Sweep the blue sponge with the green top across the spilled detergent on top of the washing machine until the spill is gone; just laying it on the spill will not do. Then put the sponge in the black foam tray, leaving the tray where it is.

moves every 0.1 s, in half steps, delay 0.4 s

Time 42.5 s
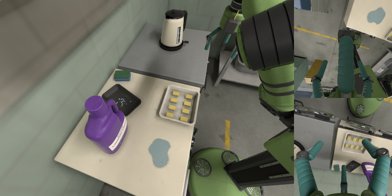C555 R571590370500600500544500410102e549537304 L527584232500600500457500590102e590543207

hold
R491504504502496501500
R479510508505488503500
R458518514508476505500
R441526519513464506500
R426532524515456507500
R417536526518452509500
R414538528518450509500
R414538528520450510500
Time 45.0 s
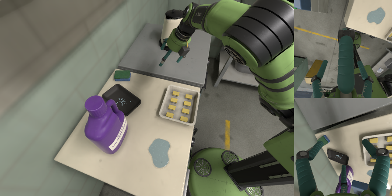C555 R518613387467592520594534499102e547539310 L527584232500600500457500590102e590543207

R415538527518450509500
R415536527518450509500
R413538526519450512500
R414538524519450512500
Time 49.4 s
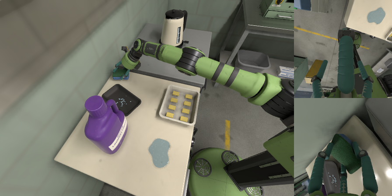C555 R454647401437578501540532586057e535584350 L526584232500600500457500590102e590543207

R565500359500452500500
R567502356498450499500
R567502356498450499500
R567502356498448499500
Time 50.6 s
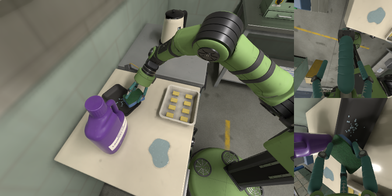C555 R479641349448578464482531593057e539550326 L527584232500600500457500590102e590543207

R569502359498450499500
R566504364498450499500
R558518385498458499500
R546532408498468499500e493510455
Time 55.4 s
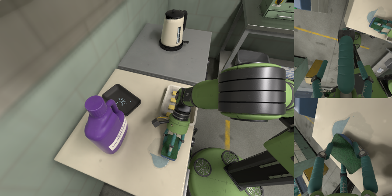C555 R520654293477578441433531568057e541552287 L527584232500600500457500590102e590543207

R482506423
R485522448
R486524477
R482518496
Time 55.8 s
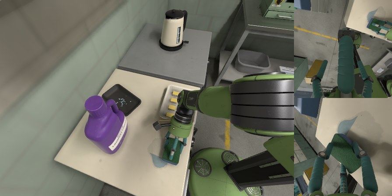C555 R520651287477578441433531568057e545551280 L526584232500600500457500590102e590543207

R478510505
R476504508
R475502510
R472502511
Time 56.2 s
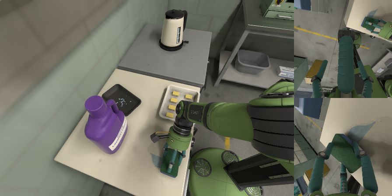C555 R518653278477578441433532568057e549553273 L527584232500600500457500590102e590543207

R472502511
R474502512
R475502510
R476502508
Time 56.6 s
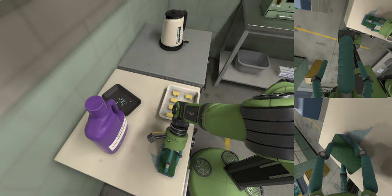C555 R515654278477578441433532567057e547554274 L527584232500600500457500590102e590543207

R481502507
hold
hold
hold
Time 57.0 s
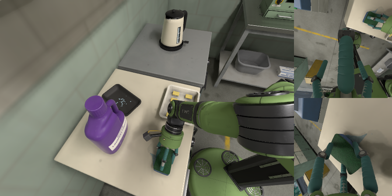C555 R511654280477578441433532567057e545555276 L527584232500600500457500590102e590543207

hold
hold
hold
hold
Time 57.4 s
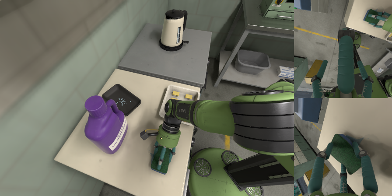C555 R509654281477578441433532567057e544556276 L527584232500600500457500590102e590543207

hold
hold
hold
hold
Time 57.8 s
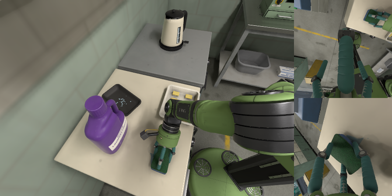C555 R509654281477578441433532567057e544556276 L527584232500600500457500590102e590543207

hold
R492502502
R485502505
R479502508
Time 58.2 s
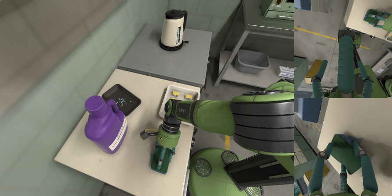C555 R509654281477578441433532567057e544556276 L527584232500600500457500590102e590543207

R475502510
R473502509
R473502509e492512502
R473502509e492518495
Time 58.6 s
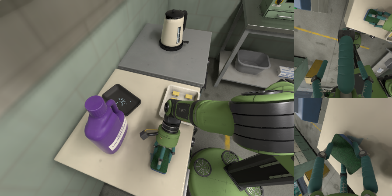C555 R508654281477578441433532567057e544556277 L527584232500600500457500590102e590543207

R475502510e491522492
R473502509
R473502509
R473502509
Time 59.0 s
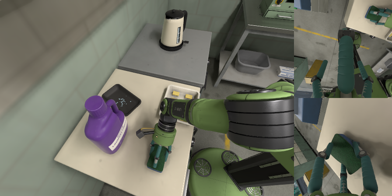C555 R505654282477578441433532567057e543557278 L527584232500600500457500590102e590543207

R473502509
R473502509
R475496510
R481476507
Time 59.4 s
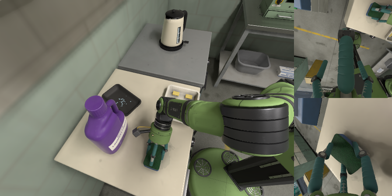C555 R501654284477578441433532568057e541559277 L527584232500600500457500590102e590543207

R489448507
R498414511500502500500
R506394520500506500500
R511408528500518500500
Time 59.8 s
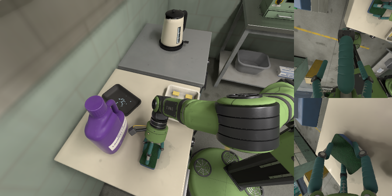C555 R497654285477578441433532567057e540561279 L527584232500600500457500590102e590543207

R511438535500532500500
R513470543500544500500
R513488551500550500500
R516494557500554500500e519478500
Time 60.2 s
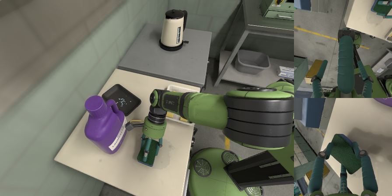C555 R496644287477578441434532568057e543555279 L526584232500600500457500590102e590543207

R517498563500554500500
R518498566500554500500
R518500566500554500500
R513502565500554500500
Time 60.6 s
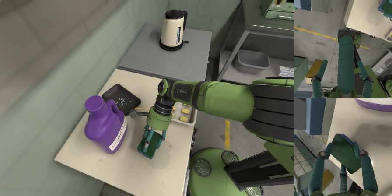C555 R498636293466578447447531579057e548549278 L526584232500600500457500590102e590543207

R511500566500554500500
R505500567501554498500
R500500568501554498500e506496499
R492500568501554498500e503498499
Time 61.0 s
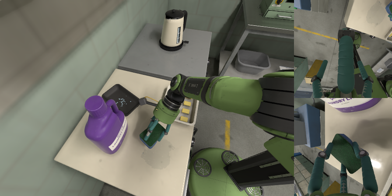C555 R500636302453578458471532590057e550547278 L527584232500600500457500590102e590543207

R482500569500554500500e499500502
R473500570500554500500e494504501
R461500573502554501500e492508502
R445500572502556501500e487512506
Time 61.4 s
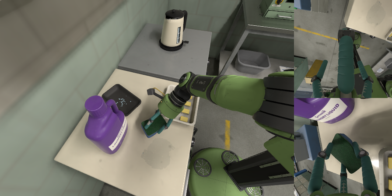C555 R502636312443578473498532595057e551546277 L527584232500600500457500590102e590543207

R432500575502556501500
R420500575500556500500
R413500575500554500500
R409500577500554500500e469514535
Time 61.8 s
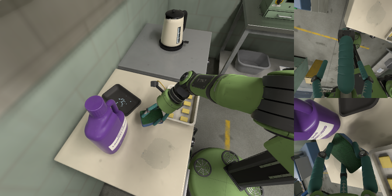C555 R498636322438578489524532592057e550546278 L527584232500600500457500590102e590543207

R407500576502554501500e467512545
R407500576502554501500e466508559
R406500575502554501500e463520555
R408496575502554501500e456548532
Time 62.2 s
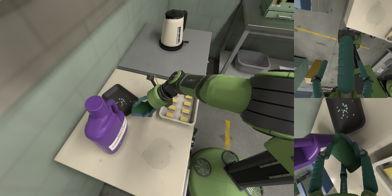C555 R488636334438578507549532581057e547549280 L527584232500600500457500590102e590543207

R409496573502552501500e448586503
R421504566502548501500e447608486
R434516553502542501500
R453534537502530501500
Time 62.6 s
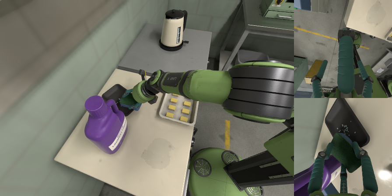C555 R474637345443578524570531565057e542550288 L527584232500600500457500590102e590543207

R471546524
R485542512
R494528506
hold
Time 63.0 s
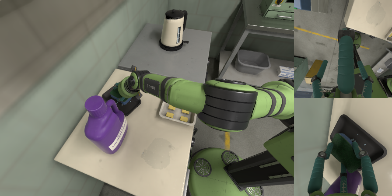C555 R461637355450578538583531546057e534564288 L526584232500600500457500590102e590543207

hold
hold
R502520501
R502536504
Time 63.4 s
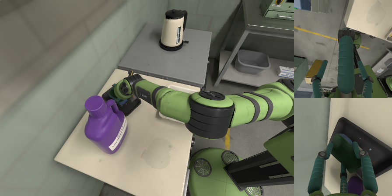C555 R458643358453578542587531539057e531573289 L526584232500600500457500590102e590543207

R504550505
R504550505500500500524
R503538502
hold
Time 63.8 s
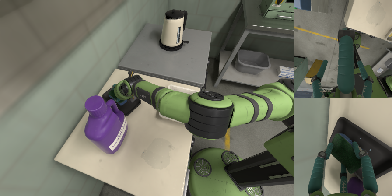C555 R458644358453578542586531539057e531573289 L527584232500600500457500590102e590543207

hold
R503500499
R511482490
R524462480500500500511
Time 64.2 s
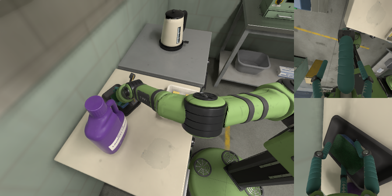C555 R458651359453578542587531539076e530576291 L526584232500600500457500590102e590543207

R542434467
R560412460
R574400461
R579402465
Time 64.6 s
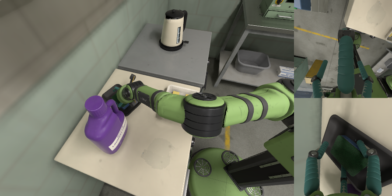C555 R459652359453578542587531539081e530576291 L527584232500600500457500590102e590543207

R571416474
R556436483e548444469
R535460489498502499500e531464484
Re516480493
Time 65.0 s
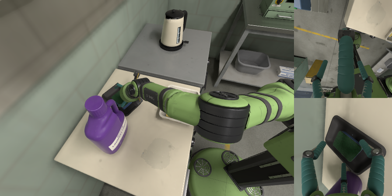C555 R467639353453578542586531540092e538562282 L527584232500600500457500590102e590543207

hold
hold
hold
hold
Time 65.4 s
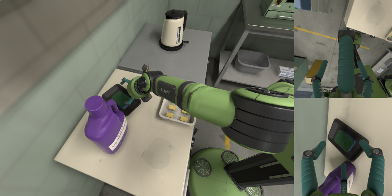C555 R475629350453577542586532539092e543556278 L527584232500600500457500590102e590543207

hold
hold
hold
hold
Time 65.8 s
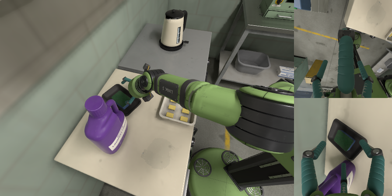C555 R476629350453578542587531539092e544555278 L527584232500600500457500590102e590543207

hold
hold
hold
hold
